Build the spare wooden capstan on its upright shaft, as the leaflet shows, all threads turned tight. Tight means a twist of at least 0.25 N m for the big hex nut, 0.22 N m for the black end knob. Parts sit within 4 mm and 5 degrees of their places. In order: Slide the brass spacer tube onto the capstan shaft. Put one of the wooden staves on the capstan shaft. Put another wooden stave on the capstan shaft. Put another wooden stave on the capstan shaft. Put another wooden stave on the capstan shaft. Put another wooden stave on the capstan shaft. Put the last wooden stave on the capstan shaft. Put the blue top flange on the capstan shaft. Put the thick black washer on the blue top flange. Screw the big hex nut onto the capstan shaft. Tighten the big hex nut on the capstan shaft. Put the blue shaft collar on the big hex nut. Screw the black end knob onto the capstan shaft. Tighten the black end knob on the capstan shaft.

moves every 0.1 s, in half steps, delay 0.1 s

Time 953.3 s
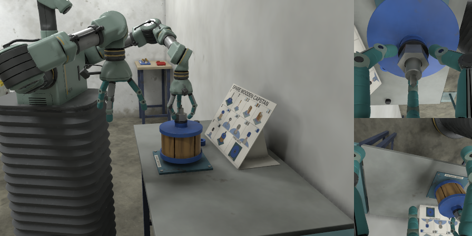C518 R454571488500600500515500599142t500418647i571541647m429541647e405531443 L505600569500600500420500440054t500535647i530482647m469482647e475520630

L497498503t500494500m504502500
Lt500494500i495503500m504502500
Lt500494500i495503500m504502500
Lt500494500i495503500m504502500
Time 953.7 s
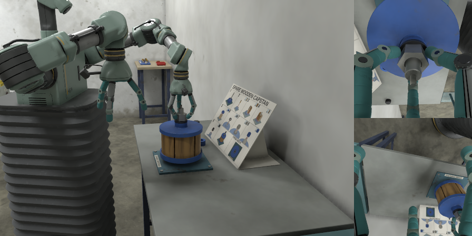C518 R454571488500600500515500599142t500418647i571541647m429541647e405531443 L505600569500600500420500440041t500528647i524486647m474485647e475520630

Lt500499499i499500499m504502500
Li500500499m501501500
Lt500488495i486508494m512507495
Lt500478491i475515487m522513488
L499496502500506500500t500478491m522513488
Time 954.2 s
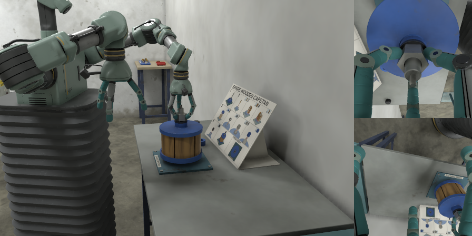C518 R455571488500600500515500599142t500418647i571541647m429541647e405531443 L505600569500600500420500440035t500525647i522487646m478487646e475520630

L499496502500540500500
L499496504500580500500
L499496504500610500500i478515488
L499496504499620498500
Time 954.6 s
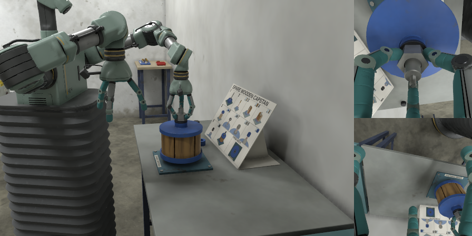C518 R454571488500600500515500599142t500418647i571541647m429541647e405531443 L505600569500600500403500474035t500525647i522486646m477487646e477524632

L499496504499622498500t500478491i476516487m523512488
L499496504500622500500t500476489i474518484m526514485
L499496502500622500500t500474487i471519481m529516482
L499496502500622500500t500473486i469520479m530517481
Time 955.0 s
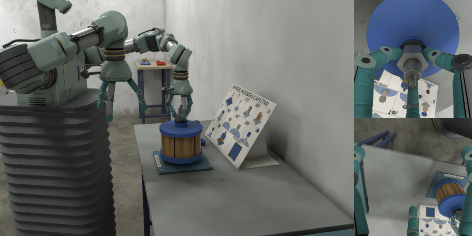C518 R454571488500600500515500599142t500418647i571541647m429541647e405531443 L505600569500600500412500547034t500525647i522487646m478487646e479531634

L499496502500622500500i469520480
L499496502500622500500
L499496502500622500500t500475488i472519482m527515484
L499496502498622499500t500480492i478516488m521512489
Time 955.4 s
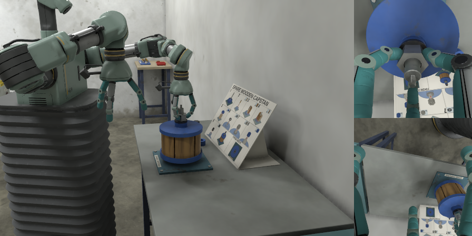C518 R455571488500600500515500599142t500418647i571541647m429541647e405531443 L505601569500600500467499594034t500524647i522487646m478487646e480539635

L499496502498624499500t500479491i476517487m523513488
L499496502500624500500i476517486
L498496501500622500500t500480491i477516487m521513488
L498496501500618500500e502550491
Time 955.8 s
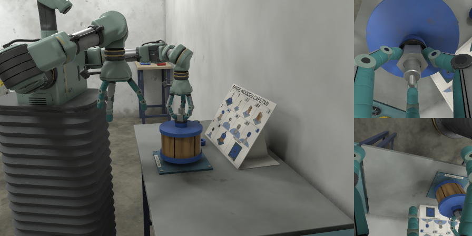C518 R455571488500600500515500599142t500418647i571541647m429541647e404531443 L505601569500600500540500592035t500524647i522487647m478486646e481546635

L496496501499604498500
L497496503499586498500
L497496503500572500500
L497496503500568500500
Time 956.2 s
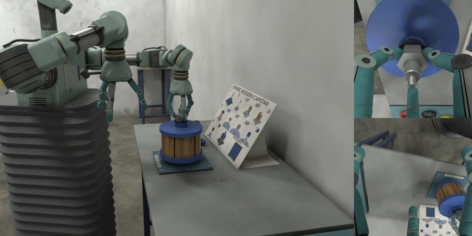C518 R455571488500600500515500599142t500418647i571541647m429541647e404531443 L505601569500600500583500555035t500524647i522487647m478487646e481552634

L497496503500566500500
L497496503498566501500
L497496503498566501500
L497496503500566500500
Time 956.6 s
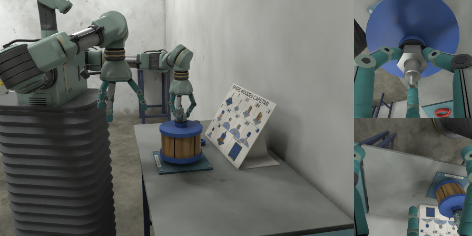C518 R455571488500600500515500599142t500418647i571541647m429541647e404531443 L505601569500600500598500518035t500525647i521486647m477487646e481556634

L496496501500566500500t500479490i477518486m524513487
L496496501500568500500t500477489i476521484m528513484
L496496501498568501500t500474487i474523481m532514481e497532488
L496496501498566501500t500473486i474525480m534513480
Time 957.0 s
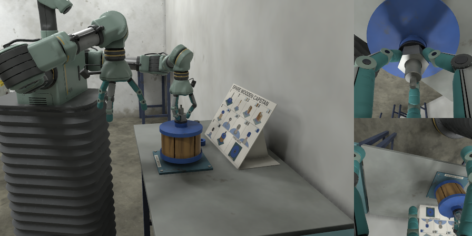C518 R455571488500600500515500599142t500418647i571541647m429541647e404531443 L505601569500600500597500478034t500525647i519485646m476489646e480560633

L496496501500552500500
L496496501500538500500i474525480m534513480
L497496503500498500500
Li476526480m535511480
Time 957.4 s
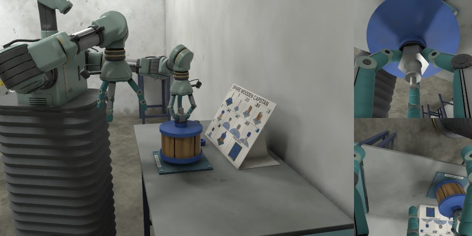C518 R455571488500600500515500599142t500418647i571541647m429541647e404531443 L506601569500600500590500457034t500524647i519485646m475490646e480562632

hold
hold
hold
L497496503500510500500
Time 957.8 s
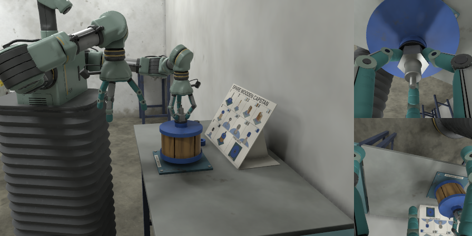C518 R454571488500600500515500599142t500418647i571541647m429541647e404531443 L505601569500600500593500462034t500524647i520486646m476488646e480561632

L497496503500518500500i475526480
L497496503500524500500
L497498503498526501500i476527480m535511480e501500496
L497498503498520501500
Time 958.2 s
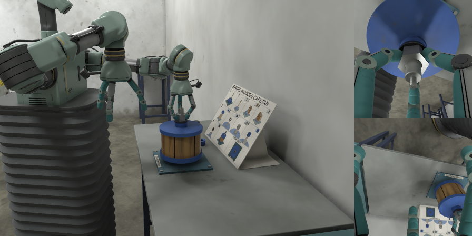C518 R455571488500600500515500599142t500418647i571541647m429541647e404531443 L505601569500600500588500453034t500524647i519485646m475489646e480562632

hold
Li477529480m537509480
hold
hold
Lt500486494i486516491m519507492
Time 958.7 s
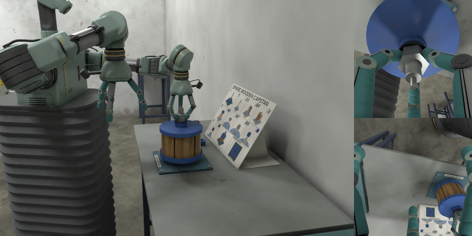C518 R455571488500600500515500599142t500418647i571541647m429541647e404531443 L505601569500600499587500450034t500525647i519485646m475490646e480561633

Lt500499500i499500500m500501500
Lt500501500i501499500m499499500
Lt500502500i503499500m499498500
Lt500503500i504499500m498497500
Lt500508499i509497500m494494500
